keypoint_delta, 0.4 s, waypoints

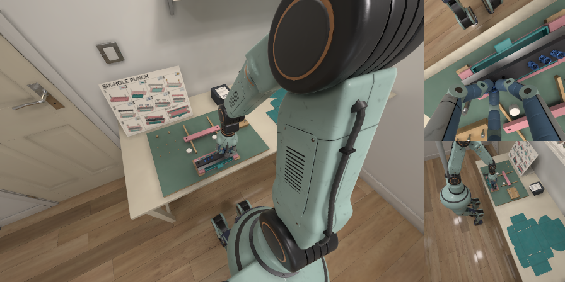R 64 601 353, -1 100 0, -83 -1 56, 5, tips 0 -11 146, 9 5 146, -10 5 146. Base. Head -26 56. Camera 1469, 0 83 56, 100 0 0

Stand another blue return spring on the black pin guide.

R500506500496500503504500497t500508496i490494494m510495494 B500499500
